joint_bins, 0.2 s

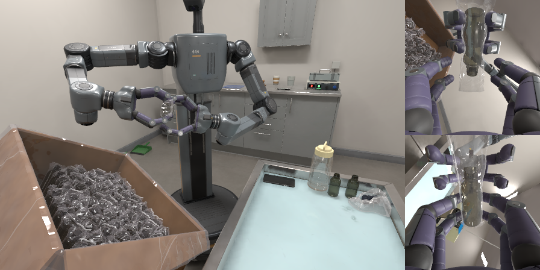R joints 47 94 -71 104 -10 68 45, 520 -271 441, 10 96 -25, -39 27 88, 28, tips 22 -26 176, 22 22 175, -22 22 175, -22 -25 175. L joints 25 20 -64 95 -32 38 -136, 454 -270 410, -9 -96 26, -37 27 89, 88, tips 22 54 176, 22 -53 176, -22 -53 176, -22 53 176. Torso joints 712. Camera 1244 -386 619, -89 29 -36, 32 95 -3

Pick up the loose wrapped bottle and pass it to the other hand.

128 128 128 128 128 128 128 22 128 128 128 128 128 128 128 128 128 128 128 128 128 128 128 128 128 128 128 151 128 127 128 128 129 128 128 130 128 128 126 128 128
